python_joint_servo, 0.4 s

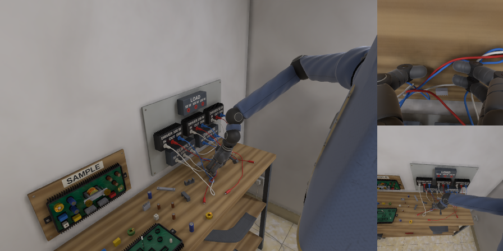R joints 79 57 -113 116 -48 -38 51, 688 -344 12, 39 -3 -92, 6 100 -1, 47, tips 0 -36 159, 15 32 160, -15 35 160. Torso joints 830. Base. Camera 113 538 750, 60 -70 -40, -77 -63 -6
arm.servo_j([1.385, 1.003, -1.969, 2.016, -0.845, -0.668, 0.895])
arm.gripper.move(0.047)
arm.move_thumb(0.000, -0.036, 0.159)
arm.move_index(0.015, 0.032, 0.160)
arm.move_middle(-0.015, 0.035, 0.160)
torso.move(0.830)
base.move(0.000, 0.000, 0.000)

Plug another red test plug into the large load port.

arm.servo_j([1.423, 1.039, -1.976, 2.082, -0.850, -0.699, 0.898])
arm.gripper.move(0.023)
arm.move_thumb(0.000, -0.024, 0.159)
arm.move_index(0.015, 0.023, 0.160)
arm.move_middle(-0.015, 0.021, 0.160)
